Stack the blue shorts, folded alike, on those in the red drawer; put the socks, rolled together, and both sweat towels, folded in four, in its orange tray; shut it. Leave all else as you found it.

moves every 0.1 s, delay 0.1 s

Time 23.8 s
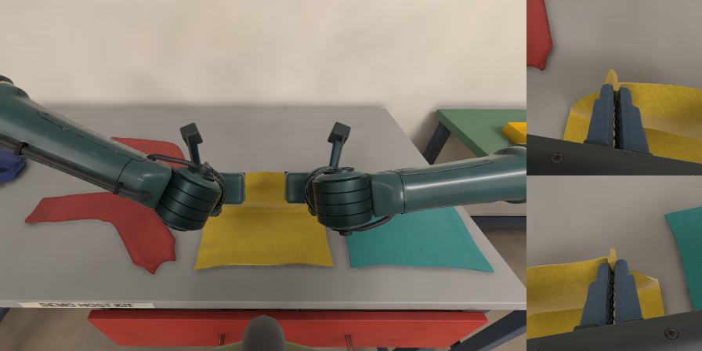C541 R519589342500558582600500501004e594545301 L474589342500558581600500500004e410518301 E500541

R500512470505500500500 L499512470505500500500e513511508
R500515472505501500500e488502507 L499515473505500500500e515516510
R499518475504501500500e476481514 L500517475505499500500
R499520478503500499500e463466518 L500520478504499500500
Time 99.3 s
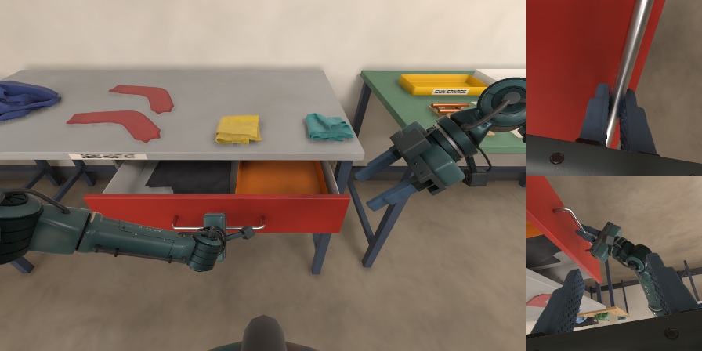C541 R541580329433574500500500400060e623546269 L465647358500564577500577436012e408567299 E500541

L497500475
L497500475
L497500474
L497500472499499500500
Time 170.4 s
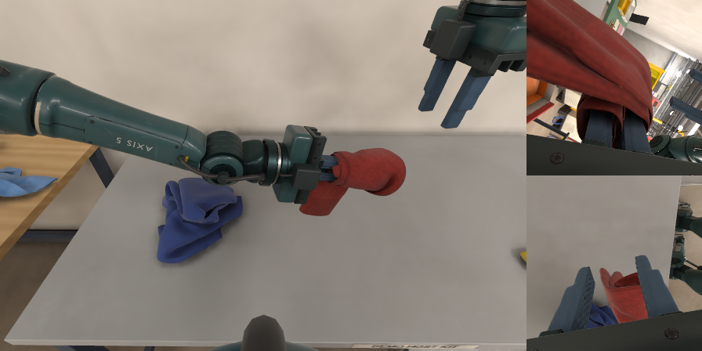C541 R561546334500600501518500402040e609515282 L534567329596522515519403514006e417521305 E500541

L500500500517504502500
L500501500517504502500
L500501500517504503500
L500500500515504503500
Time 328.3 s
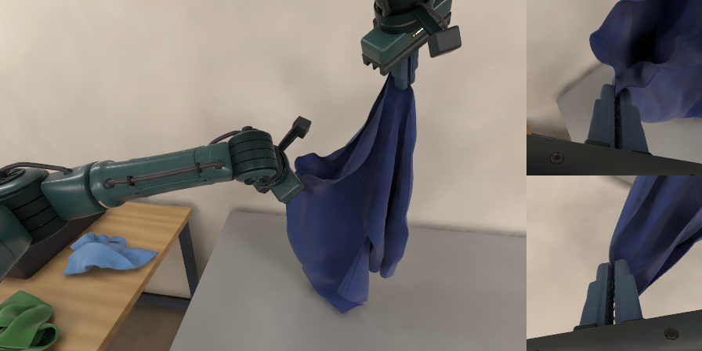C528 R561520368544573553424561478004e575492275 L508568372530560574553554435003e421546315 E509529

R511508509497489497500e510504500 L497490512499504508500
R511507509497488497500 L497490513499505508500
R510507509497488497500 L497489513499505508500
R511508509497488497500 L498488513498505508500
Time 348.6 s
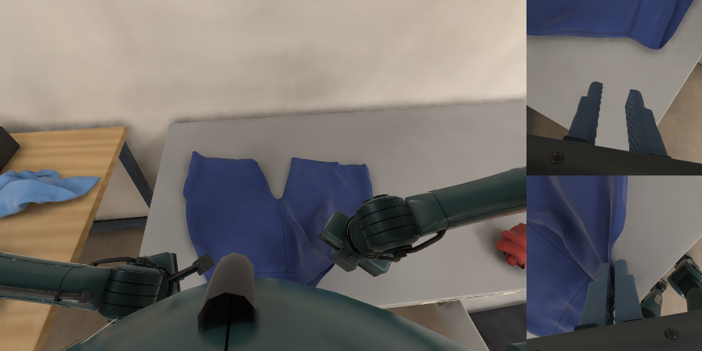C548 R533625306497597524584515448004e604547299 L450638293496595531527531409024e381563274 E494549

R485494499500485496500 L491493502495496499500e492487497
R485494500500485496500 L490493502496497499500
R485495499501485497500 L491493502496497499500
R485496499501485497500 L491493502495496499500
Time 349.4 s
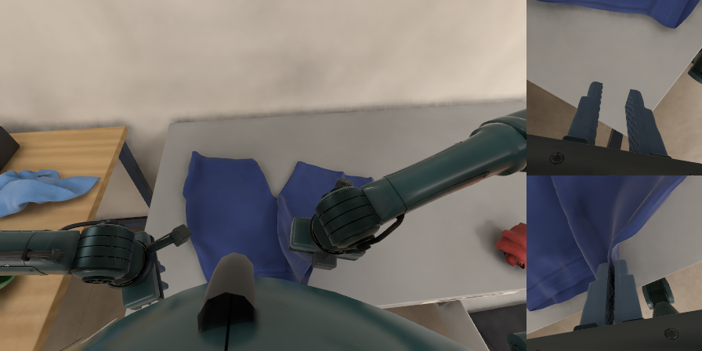C548 R520621305498597524600504491004e588542310 L442632294497598517538517409024e375554269 E494549

R485498499501485497500 L493495502495496499500
R485498499501485497500 L492495502496497499500
R487499498500486496500 L493496502496497499500
R492499499500492498500 L496497502
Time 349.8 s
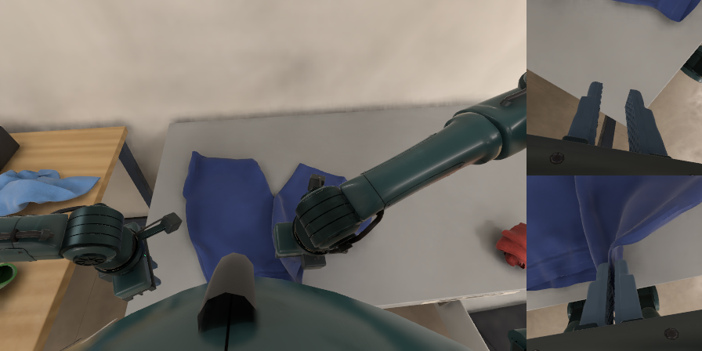C548 R513620304498597524599499514004e580540314 L439629295499599510543510410024e373551266 E494549

R497500500 L499499501
R500500500500499500500 L500500500500500500500
hold
hold
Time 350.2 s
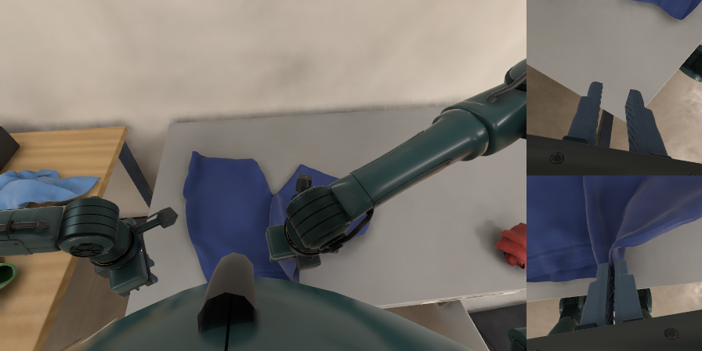C548 R512620304498597524598498520004e579539314 L438629296499600509544509411024e373551266 E494549

hold
R493501499501495498500 L499499500
R485502498503489496500 L498499500
R482503497503486496500 L496499500
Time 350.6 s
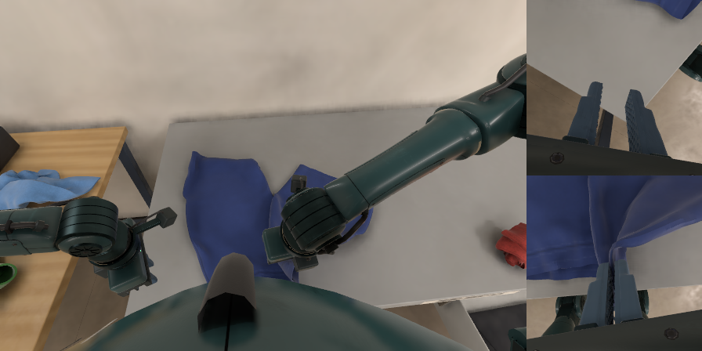C548 R508621304498597526596494527004e573540316 L438628296499600509544509411024e372551266 E494549

R483504497503486496500 L496498500
R483505498503486496500 L497498500
R483506498503486496500 L497499500
R483506497503487496500 L496499500
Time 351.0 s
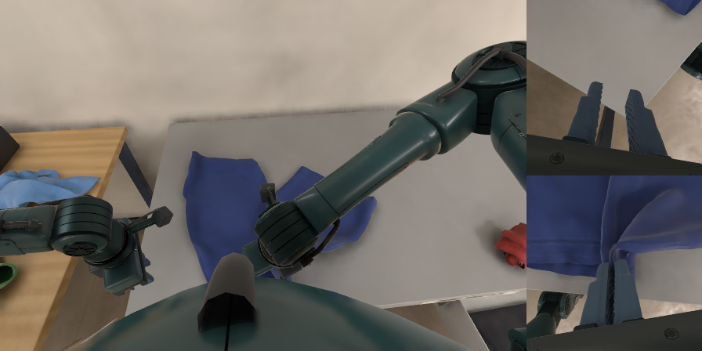C548 R501623303499595530587487547004e562540318 L436628295499600509544509411024e371550264 E494549

R483507497503487496500 L496498500
R483507497503486496500 L497498500
R483508496503486496500 L497499500
R484508497504486496500 L496499500
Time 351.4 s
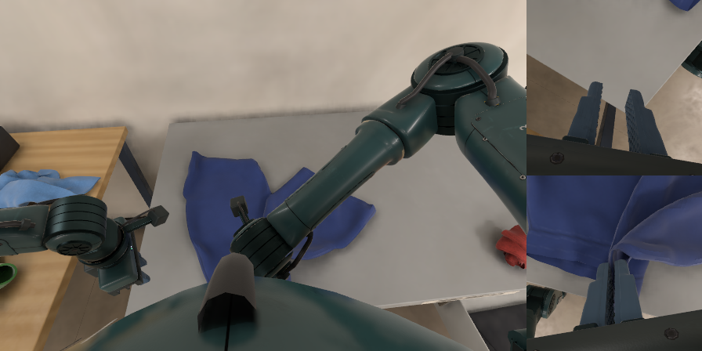C548 R493626301498594534575479563004e551541318 L435627295499600509544508411024e370549263 E494549

R484508497504487496500 L496498500
R483509497503487496500 L496498500
R484509497503486496500 L496499500
R484509497503486496500 L496499500
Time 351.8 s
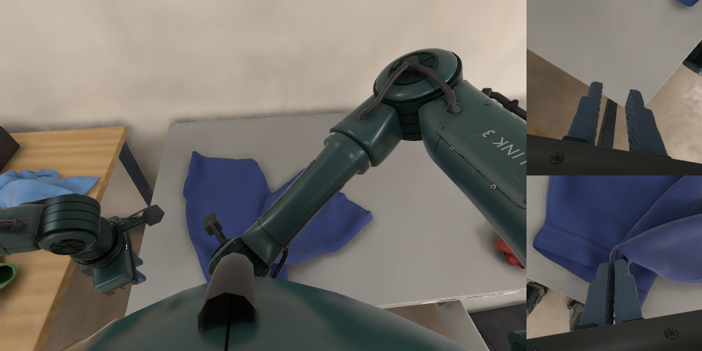C548 R486630300497592539558470576004e540543317 L433626295499600509544508411024e369549261 E494549

R483510496503487495500 L496499500
R484511496503487495500 L496499500
R485511497503487494500 L496499500
R484512497503487494500e481512493 L496499500
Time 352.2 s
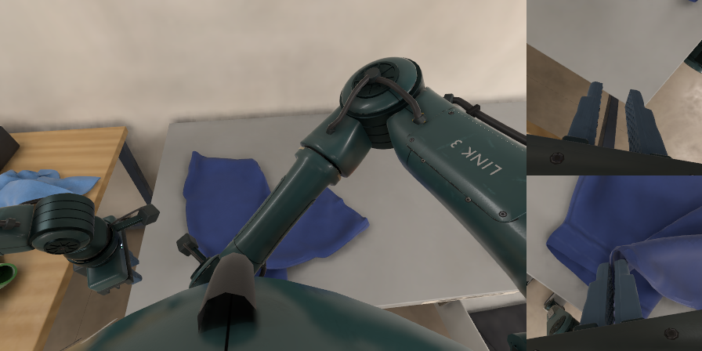C548 R479635299496590542539462584004e530544315 L431626295499600509544509411024e369548259 E494549

R484513496503487494500e487521493 L496499500
R485514496503487494500e490523493 L496499500
R485515496503487495500e490522492 L495499500
R485517496504487495500e489524490 L495499500
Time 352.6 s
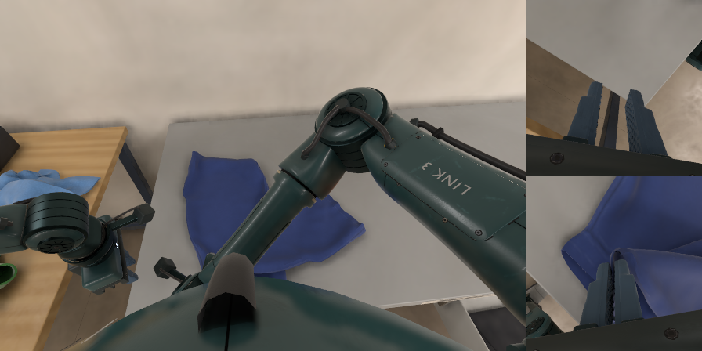C548 R472642297496589546518456588004e525554311 L429626295499600509544508411024e368547257 E494549

R484517496504487494500e489523489 L495499500
R484517496503487494500e490522489 L495499500
R486517496503488495500e491521489 L496499500
R492510498502493497500e495513493 L498499500
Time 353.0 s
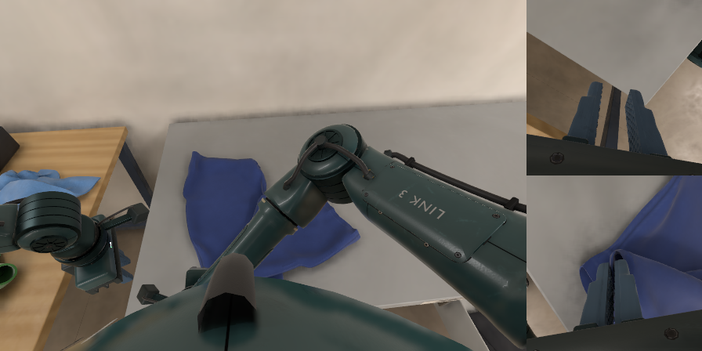C548 R466649295495587549497450587004e520564307 L427625295499600509544508411024e367547255 E494549

R497503499
hold
hold
R500502501502500501500
R499504503504500501500e501510496
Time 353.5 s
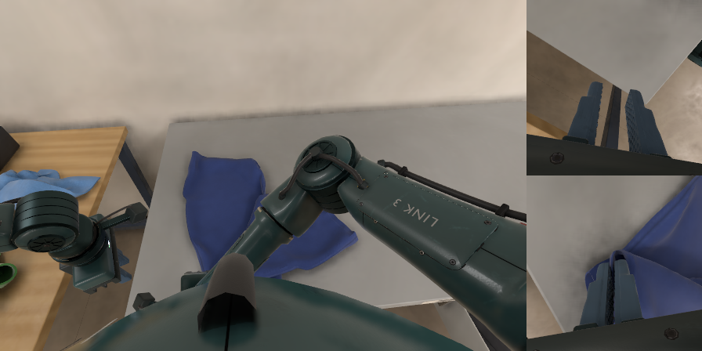C548 R465650295494586550495449586004e520565306 L427625295499600509544508411024e367547255 E494549

R499505503504500500500e502513495
R500505503504500500500e502511496
Re501506498
R500501501
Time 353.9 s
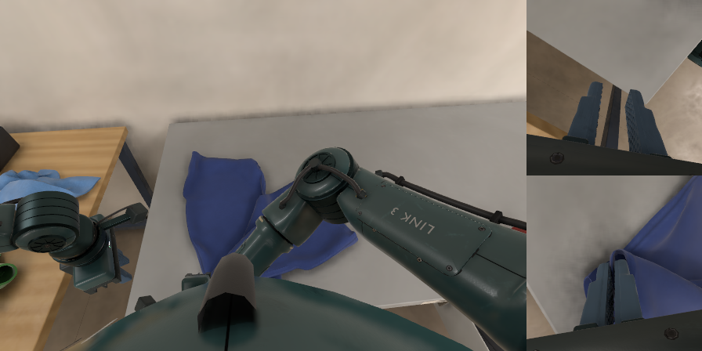C548 R465653296494583555495444583004e520569304 L427625295499600509544508411024e367547255 E494549

hold
hold
hold
R499499499500500500516e502503499
R499499497e504505499
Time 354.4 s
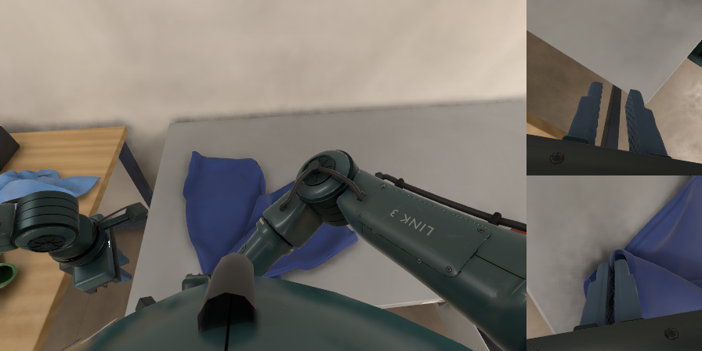C548 R464652296494583555495444583013e521570304 L427625295499600509544508411024e367547255 E494549

Re502504499
hold
R500499500
hold
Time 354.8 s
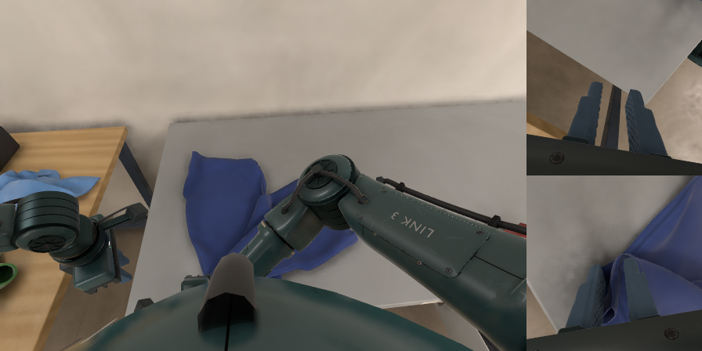C548 R464652296494583555495444583020e521571304 L427625295499600509544508411024e367547255 E494549

hold
hold
R500500491498499500500
R499500482495499499500
R499499482493500499500
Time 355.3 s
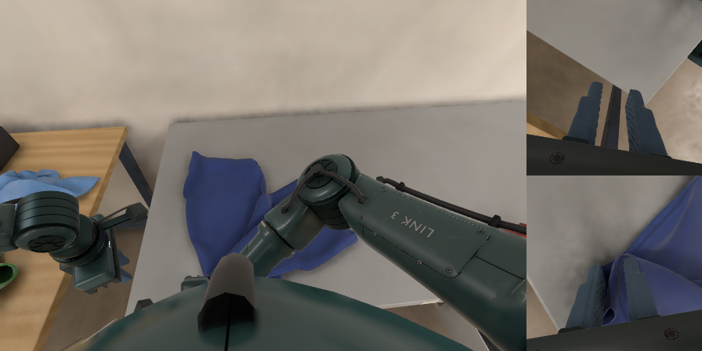C548 R464652293494584553494446584020e521571303 L427625295499600509544508411024e367547255 E494549

R500496488492501499500
R503490494491503500500
R505481499489505501500
R509473502487507502500e525489515
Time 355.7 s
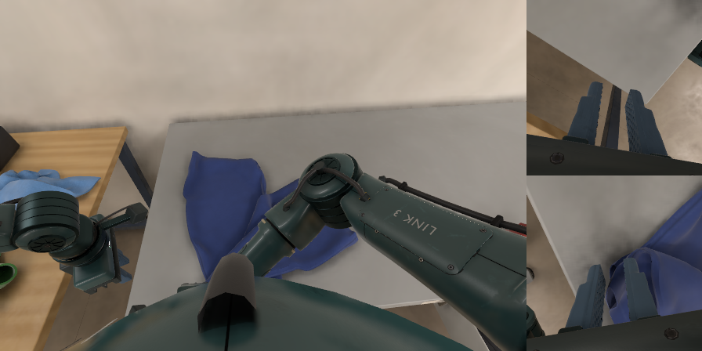C548 R465649288496591542496458591020e524569306 L427625295499600509544508411024e367547255 E494549

R512469503487508502500e528489515
R516472506490508501500
R519476508492509501500
R524478511494510501500
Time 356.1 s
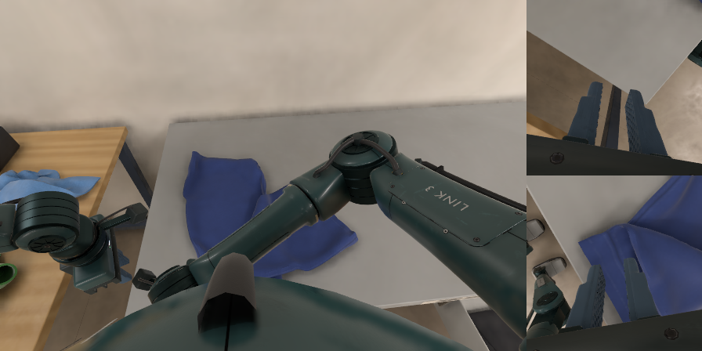C548 R472635291497597525511476596020e537564313 L427625295499600509544508411024e367547255 E494549

R530480515495511501500
R536481518495511501500
R541482520496511501500
R544483521496511501500e555488500
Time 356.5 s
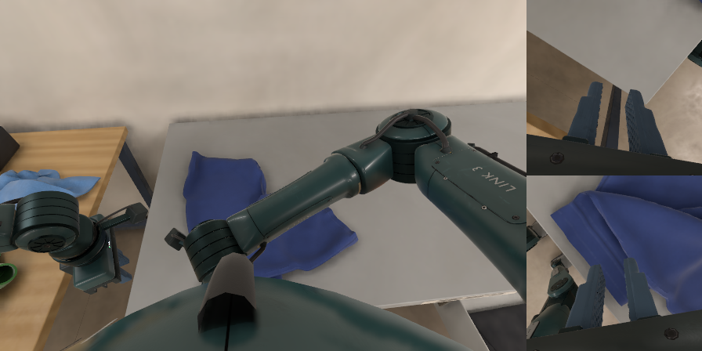C548 R485627297499598519525482595020e556557316 L427625295499600509544508411024e367547255 E494549

R545485521495511501500
R546489521495511501500
R545492520496511501500
R544496518496511501500
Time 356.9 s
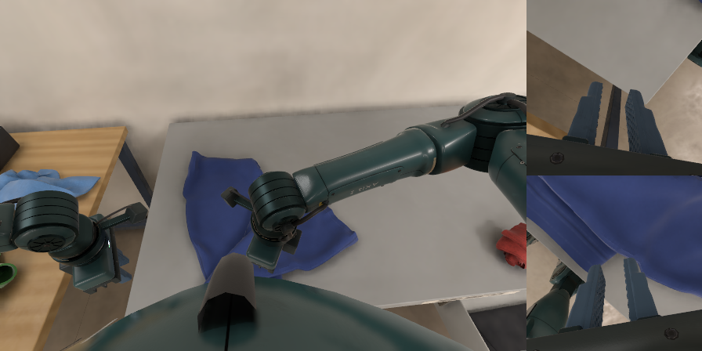C548 R505621307499599512541490590020e581552312 L427625295499600509544508411024e367547255 E494549

R542499517497511501500
R542500516497512500500
R542500516497512500500
R542502516498512500500
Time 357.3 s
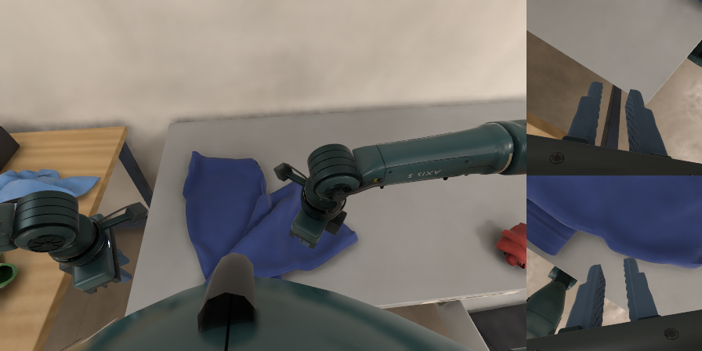C548 R525620314499600507557495582020e600549302 L427625295499600509544508411024e367547255 E494549

R542503515498512500500
R543505514497512500500
R544507514497513500500
R544509514498513499500
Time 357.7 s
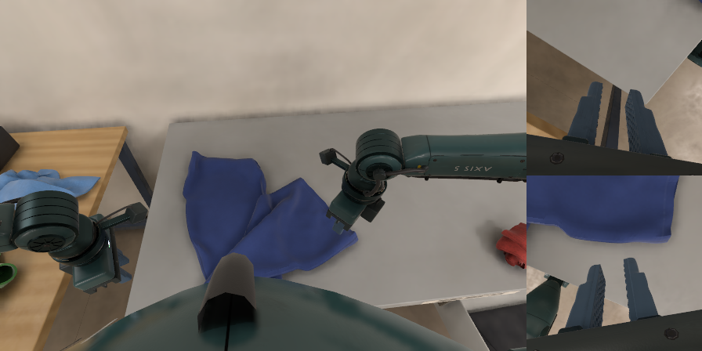C548 R544622321499600503571499570020e612547291 L427625295499600509544508411024e367547255 E494549

R541510512498511499500
R525507507499507500500
hold
hold
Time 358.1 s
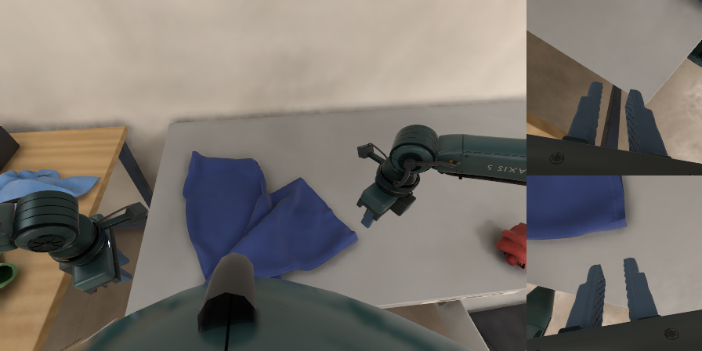C548 R557625325500600500580500559020e617547285 L427625295499600509544508411024e367547255 E494549

R499500500
R499502501500500500530
R495515503500502500500
R491529505500504500500
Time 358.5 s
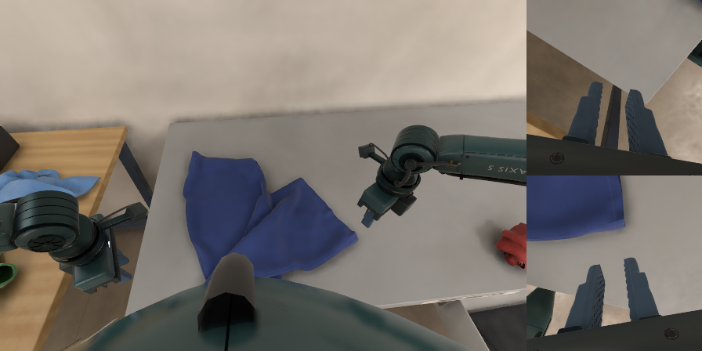C548 R557626325500600501581500559029e615548286 L427625295499600509544508411024e367547255 E494549

R490533506499504500500
R491530505499504500500e486511514
R493526504500504500500
R495523503501503500500
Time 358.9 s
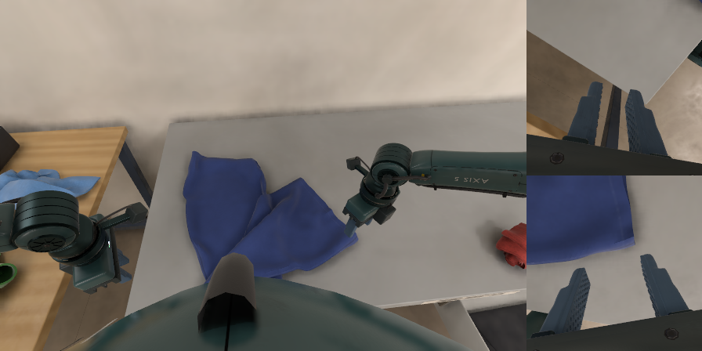C548 R553640327500600499584500554050e610554292 L427625295499600509544508411024e367547255 E494549

R496521502
R497519501500501500500
R498517501500501500500
R498515501
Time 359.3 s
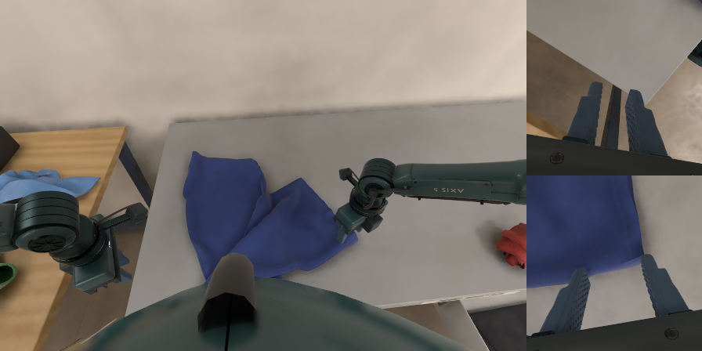C548 R551649328500600500586500552050e606558294 L427625295499600509544508411024e367547255 E494549

R498513501500501500500
R499511501
R500506500
hold
